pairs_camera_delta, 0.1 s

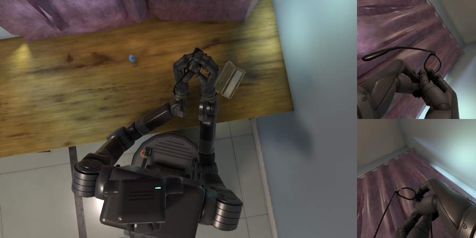R 57 -203 935, -68 -64 -36, 68 -35 -64, 0, tips 15 43 122, 22 56 124, 6 58 125, -10 43 56, -22 42 51. L 67 -216 968, 71 -59 -39, 70 54 47, 0, tips 11 -35 126, 24 -46 124, 6 -51 128, -10 -43 56, -22 -42 51. Base. Camera 1313, -1 -10 -100

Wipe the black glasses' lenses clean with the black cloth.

R: position x=+0 y=+0 z=+0 thumb thumb_x=+2 thumb_y=+13 thumb_z=-6 index index_x=-1 index_y=-8 index_z=-3 middle middle_x=-1 middle_y=-9 middle_z=-4 ring ring_x=+0 ring_y=-1 ring_z=+1 little little_x=+0 little_y=+0 little_z=+0 | L: position x=-4 y=-3 z=-1 rotation rx=+0.2 ry=+0.4 rz=+0.2 thumb thumb_x=+4 thumb_y=-18 thumb_z=-5 index index_x=-2 index_y=+4 index_z=-2 middle middle_x=-1 middle_y=+10 middle_z=-5 ring ring_x=+0 ring_y=+0 ring_z=+0 little little_x=+0 little_y=+0 little_z=+0 | base forward=+0 left=+0 turn_left=+0.0
